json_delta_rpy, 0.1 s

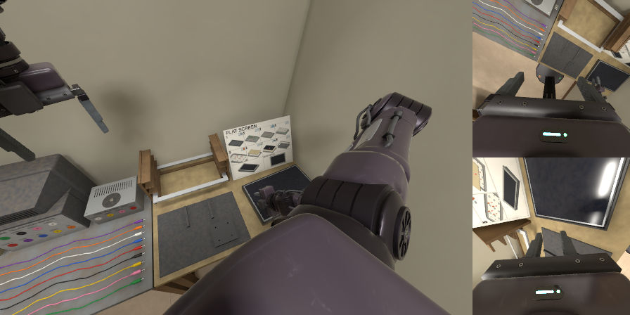R 301 -373 121, 61 -10 -79, -75 25 -61, 36. L 512 24 579, 0 0 -100, 0 -100 0, 110. Base. Head -43 47. Camera 113 -58 781, 50 -46 -73, -68 -73 0

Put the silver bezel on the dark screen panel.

{"right": {"position": {"x": 15.1, "y": 18.4, "z": 4.2}, "rotation": {"roll": 0.5, "pitch": 0.0, "yaw": 0.1}}}
